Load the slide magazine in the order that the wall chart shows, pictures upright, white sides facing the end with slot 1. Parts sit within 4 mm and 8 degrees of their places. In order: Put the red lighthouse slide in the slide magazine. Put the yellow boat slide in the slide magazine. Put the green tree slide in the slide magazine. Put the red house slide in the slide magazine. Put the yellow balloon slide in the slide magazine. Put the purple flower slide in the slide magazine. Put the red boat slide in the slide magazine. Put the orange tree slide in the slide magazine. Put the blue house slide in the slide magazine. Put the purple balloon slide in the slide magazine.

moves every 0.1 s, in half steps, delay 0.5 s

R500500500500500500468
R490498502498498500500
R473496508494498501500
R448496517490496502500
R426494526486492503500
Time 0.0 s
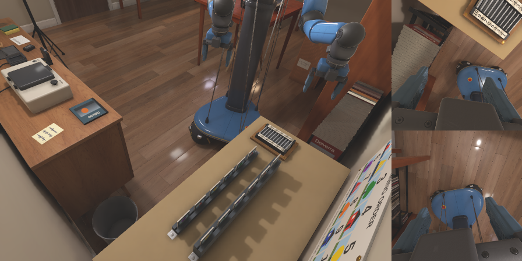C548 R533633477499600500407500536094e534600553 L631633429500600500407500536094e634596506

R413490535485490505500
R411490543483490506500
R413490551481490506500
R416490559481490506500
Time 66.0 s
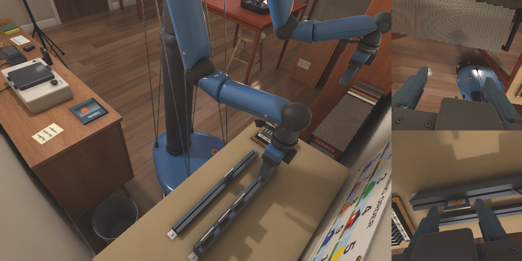C548 R572654354500600500431500427062e513600407 L672633457500600500431500427094e602596490

hold
R500500500
R500498500500500500485
hold
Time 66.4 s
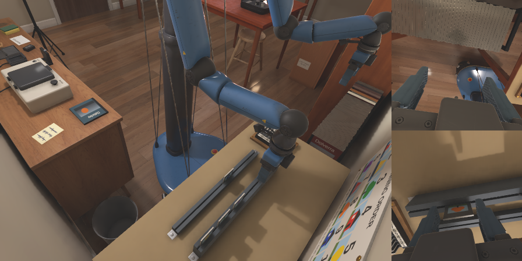C548 R573660354500600500432500427062e514600407 L672633457500600500431500427094e602596490

R500500500
hold
R500500500500500498496
hold
hold
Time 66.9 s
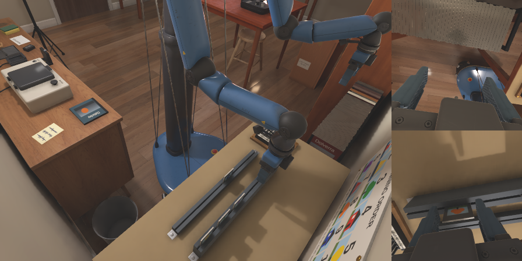C548 R573661354500600500431500427062e514600407 L671633457500600500431500427094e602596490

R500486500
R500470502
R503458505
R507454513
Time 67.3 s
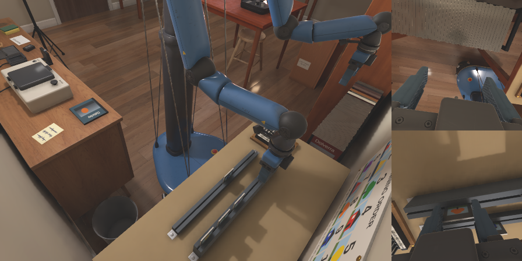C548 R573661354500600500431500427049e513600408 L671633457500600500431500427094e602596490

R519458531
R533470548
R543484567500500502500
R551494579
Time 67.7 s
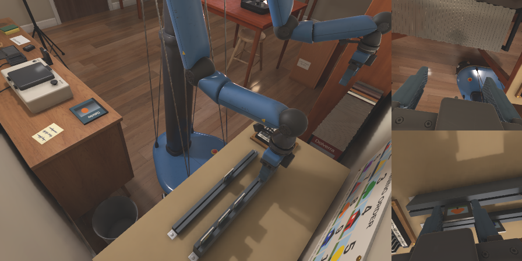C548 R573657354500600500431500427049e513600408 L672633457500600500431500427094e602596490

R555498585
R555498585
R555500585
R554502583
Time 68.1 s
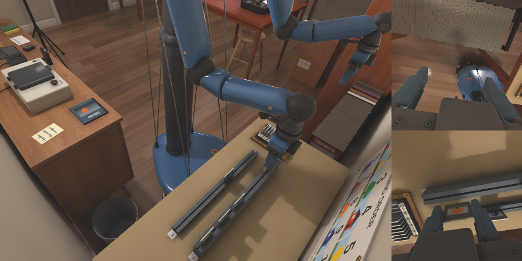C548 R578649362500600499431500427049e515600411 L671633457500600500431500427094e602596490

R551508577
R545514570
R536528554
R524536538
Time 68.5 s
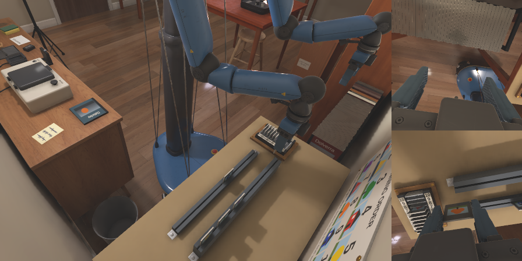C548 R590648380500600499431499427049e519600416 L672633457500600500431500427094e602596490

R515536521
R506532511
R501520504
hold
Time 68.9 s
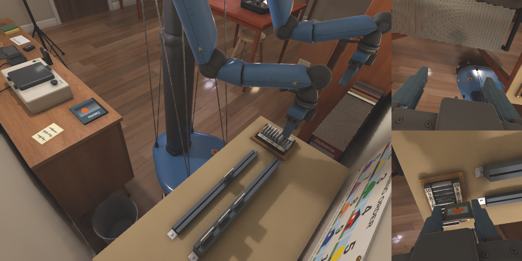C548 R601651397500600499431499427049e525598419 L672633457500600500431500427094e602596490

hold
hold
R500516498
R500532498
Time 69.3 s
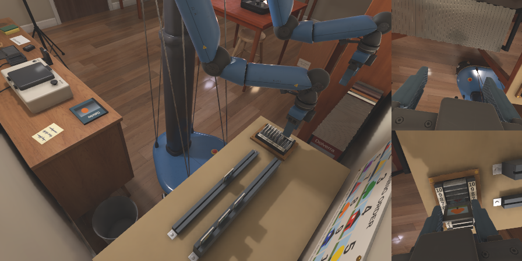C548 R604658401500600500431500427049e526598420 L672633457500600500431500427094e602596490

R500534500
R500532500
R498530500
R500528500
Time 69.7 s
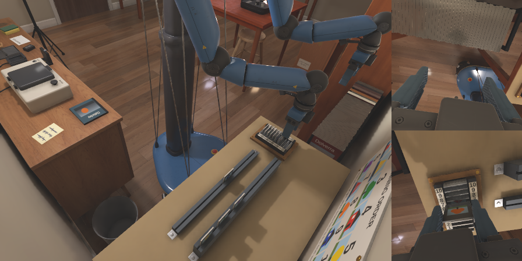C548 R604659401500600500431500427049e526598420 L671633457500600500431500427094e602596490

R500522500
R500518500
R500512500
R500504500500500500513
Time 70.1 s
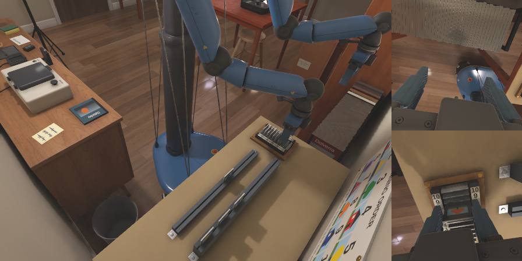C548 R603668401500600500432500427049e527598420 L672633457500600500431500427094e602596490

hold
hold
hold
hold
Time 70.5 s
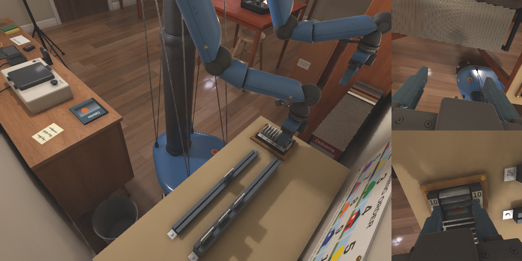C548 R603672401500600500432500427049e527597420 L672633457500600500431500427094e602596490

hold
hold
hold
R500484500
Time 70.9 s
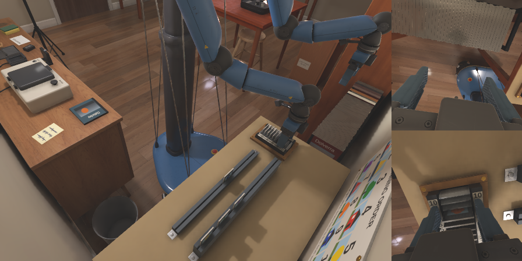C548 R603672401500600500432500427062e527597420 L672633457500600500431500427094e602596490

R498466500
R491456496
R481458488
R459466470
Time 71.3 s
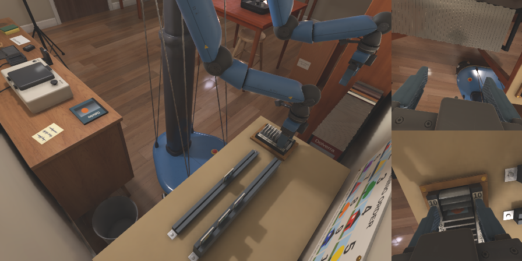C548 R603672401500600500432500427062e527597420 L672633457500600500431500427094e602596490

R437476452
R420488441
R413498437
R413500435
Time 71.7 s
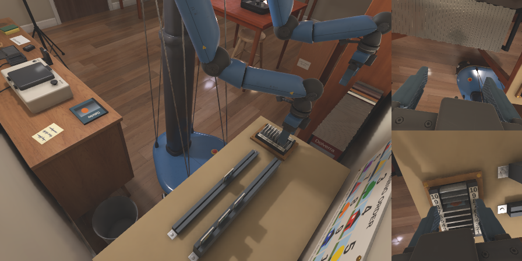C548 R602665400500600500432500427062e526598420 L672633457500600500431500427094e602596490

R413500435
R413500435
R413500435
R413500435
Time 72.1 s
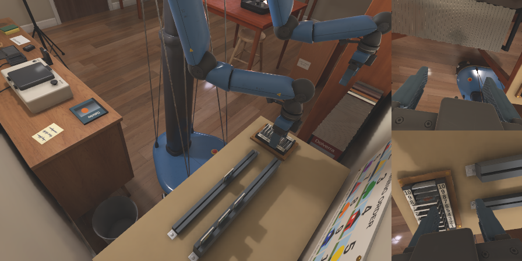C548 R585661387500600500431500427062e512602419 L671633457500600500431500427094e602596490

R413502435
R417504436
R424506442
R444508459
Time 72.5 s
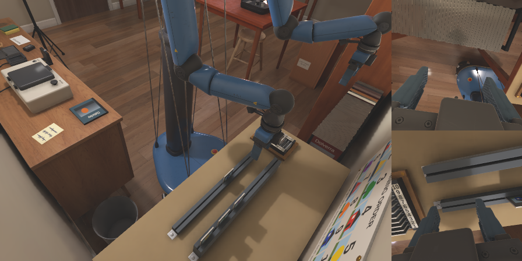C548 R569660375500600500431500427062e504604420 L672633457500600500431500427094e602596490

R466512474
R485508487
hold
hold
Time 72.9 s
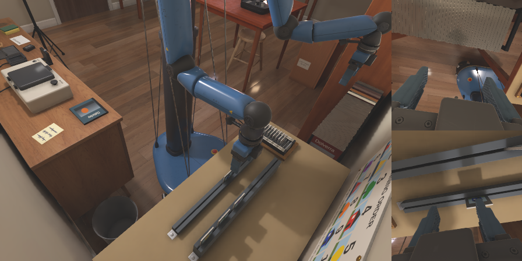C548 R550661361500600501431500427062e498605421 L671633457500600500431500427094e602596490

hold
R502512500
R502526500
R502530502
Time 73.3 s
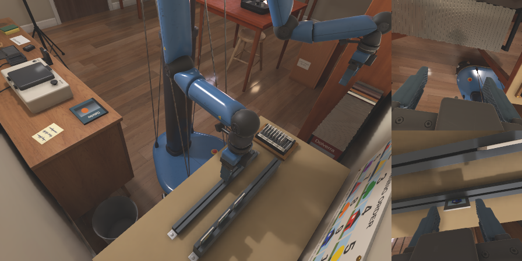C548 R543663356500600500431500427062e496605420 L671633457500600500431500427094e602596490

R500526502
R500518500500502498500
R500510500
R500504500500500500500
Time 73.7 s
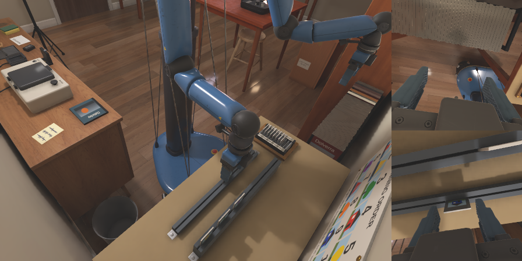C548 R544665356500600500431500427062e496605420 L671633457500600500431500427094e602596490

hold
R500500500
R500500500500500500485
hold
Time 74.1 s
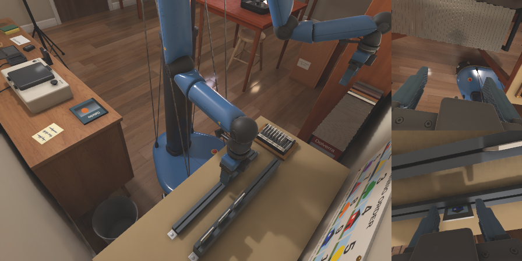C548 R544670356500600500431500428062e496605420 L672633457500600500431500427094e602596490

hold
hold
hold
R498500500500500500496
hold
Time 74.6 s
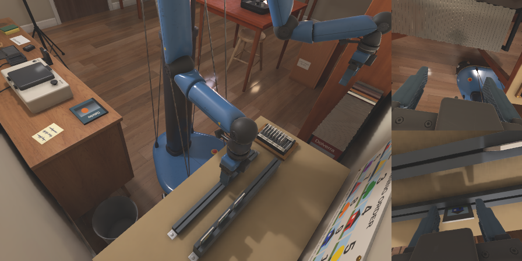C548 R544670356500600500431500427062e497605420 L672633457500600500431500427094e602596490

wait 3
R500484500
R500466502
R505450505
R512440508
R526446517
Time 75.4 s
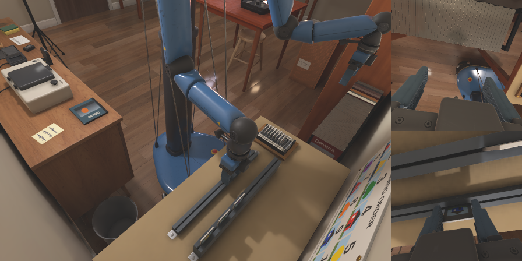C548 R544670356500600500431500427049e497605420 L672633457500600500431500427094e602596490

R541460528
R560476541
R572488550
R579496557
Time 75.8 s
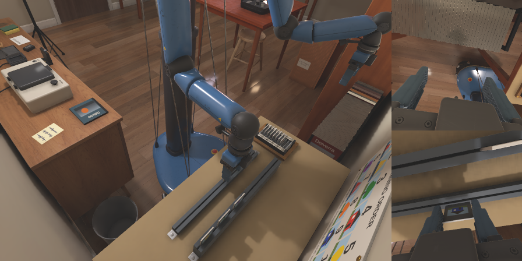C548 R544664356500600500431500428049e496605421 L671633457500600500431500427094e602596490

R584498558
R586500560
R586500560
R586500560
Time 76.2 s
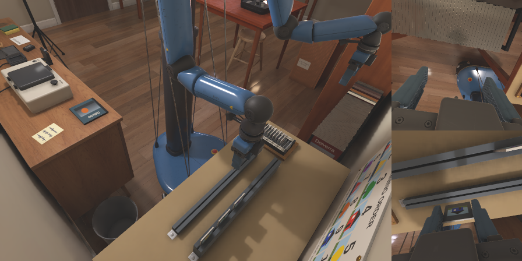C548 R553655362500600500431500428049e498605420 L671633457500600500431500427094e602596490

R586500560
R584500558
R584500558
R579506553
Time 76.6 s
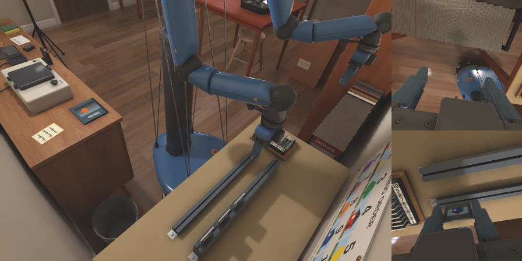C548 R574654377499600500431499428049e507603419 L671633457500600500431500427094e602596490

R567512547
R545518531
R524520517
R509512506
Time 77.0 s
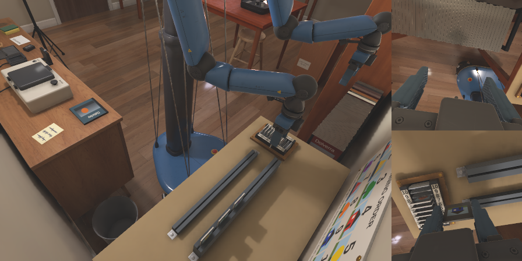C548 R590654388500600500431499428049e516601418 L672633457500600500431500427094e602596490

hold
hold
hold
R498518500
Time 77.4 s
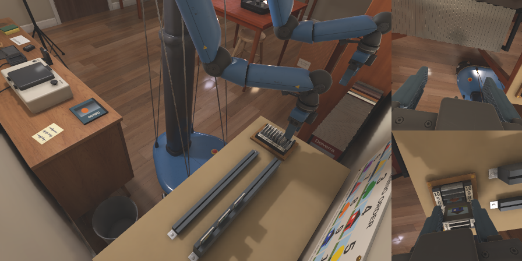C548 R605657398500600500431499427049e527597419 L672633457500600500431500427094e602596490

R500534500500498500500
R500536500
R500532500500500500500
R500530500
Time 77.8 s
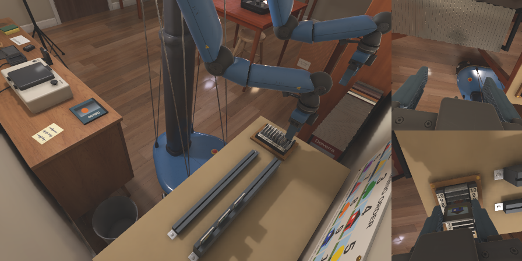C548 R606659399500600500431500428049e528597419 L671633457500600500431500427094e602596490

R500526500
R500522500
R500520500
R500512500
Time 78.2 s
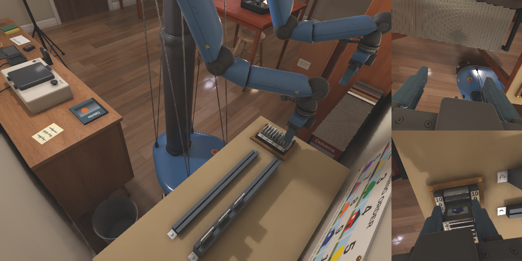C548 R606665399500600500432500427049e529596419 L672633457500600500431500427094e602596490

R500504500500500500513
R498502500
hold
R498500500
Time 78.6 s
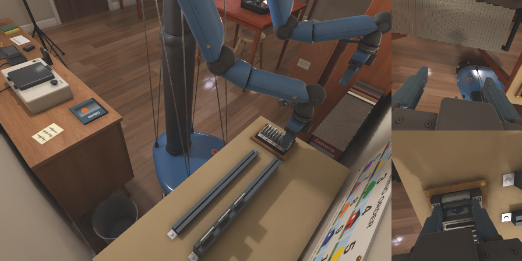C548 R606671399500600500432500427049e530596418 L672633457500600500431500427094e602596490

hold
hold
R500482500
R500462500
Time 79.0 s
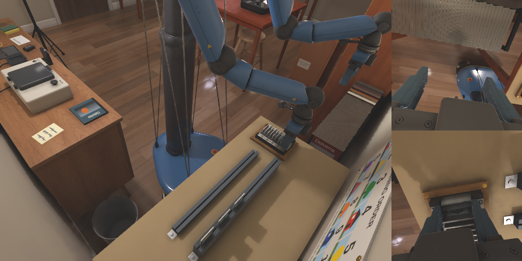C548 R606672399500600500432500427060e530596418 L672633457500600500431500427094e602596490

R497440496
R492426489
R481430477
R470442465
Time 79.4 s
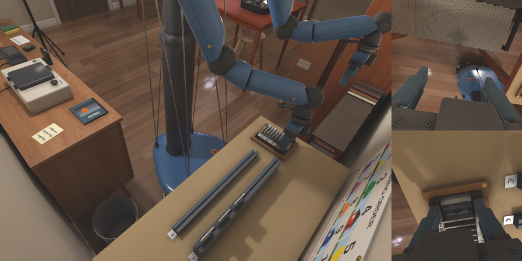C548 R606672399500600500432500427062e530596418 L672633457500600500431500427094e602596490

R459462451
R450480439
R440492427
R434498418
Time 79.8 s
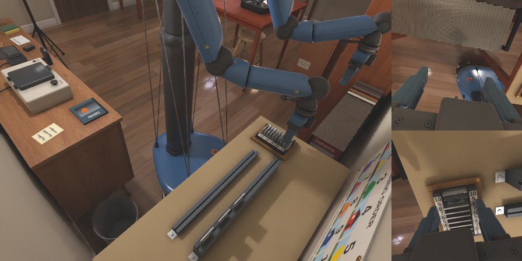C548 R605658397500600500432500427062e527597418 L672633457500600500431500427094e602596490

R429500415
R429500413
R430500412
R431500414
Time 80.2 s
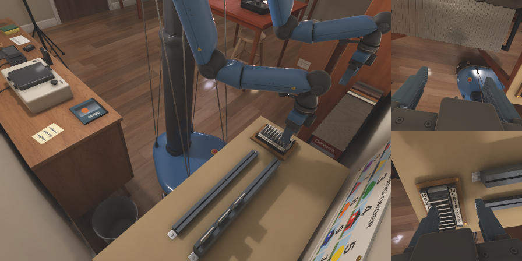C548 R596651388500600500432500427062e522599416 L672633457500600500431500427094e602596490

R429500415
R429500413
R430498412
R431500414
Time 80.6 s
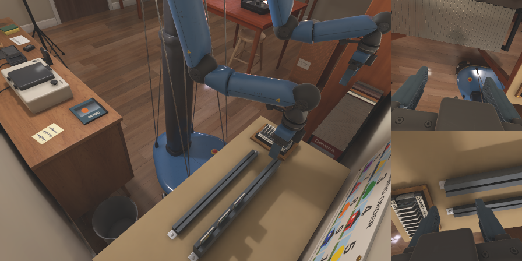C548 R581651369500600501432500427062e515601412 L671633457500600500431500427094e602596490

R434502418
R439504425498500500500
R456508444
R471512467
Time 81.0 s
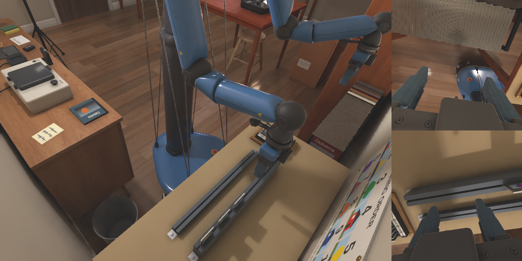C548 R566651350500600501432500427062e511601407 L672633457500600500431500427094e602596490

R487506484
hold
hold
R500500502
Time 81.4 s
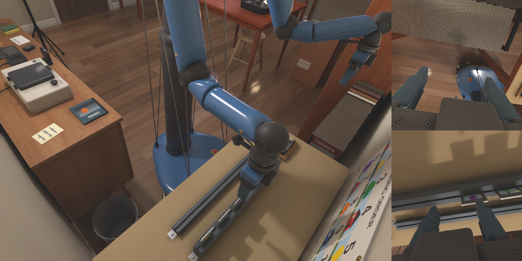C548 R551652332500600500432500427062e509599399 L671633457500600500431500427094e602596490

R500502502
R500512502
R502524502
R502528502
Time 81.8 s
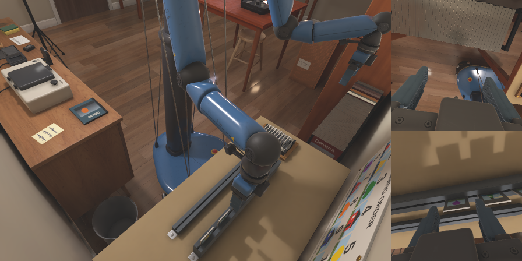C548 R547653327500600500432500427062e508598397 L671633457500600500431500427094e602596490

R500526500
R500520500
R500512500
hold
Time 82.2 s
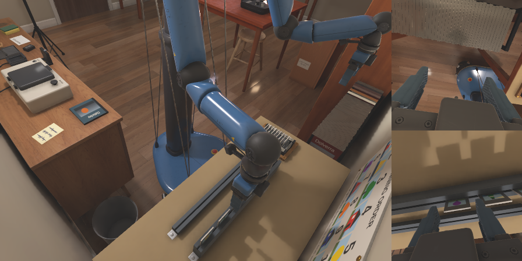C548 R548654327500600500432500427062e508598397 L671633457500600500431500427094e602596490

hold
R500498500500500500485
hold
R500500500
